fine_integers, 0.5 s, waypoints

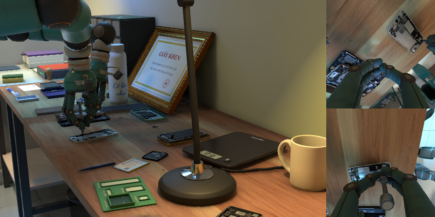R 499 -88 55, 0 0 -100, -100 -6 0, 3, tips 0 -9 145, 12 9 145, -12 13 145. L 562 49 56, -29 -12 -95, -70 -65 29, 0, tips 0 6 145, 12 -4 146, -12 -3 146. Base. Camera 172 -1256 391, 43 87 -25, 90 -45 -2
49909,-8759,5539,22887,-21513,75,298,0,-925,14509,1152,872,14542,-1151,1294,14525,56213,4851,5572,26502,-11752,-3194,0,0,567,14510,1151,-394,14625,-1152,-316,14631,0,0,0

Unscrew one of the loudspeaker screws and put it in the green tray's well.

50086,-8463,5351,29231,-11590,67,0,0,1089,13470,1151,-120,14081,-1152,-895,13443,56215,4861,5605,26502,-11750,-3187,0,0,388,14444,1151,-241,14542,-1151,-162,14586,21,1,0
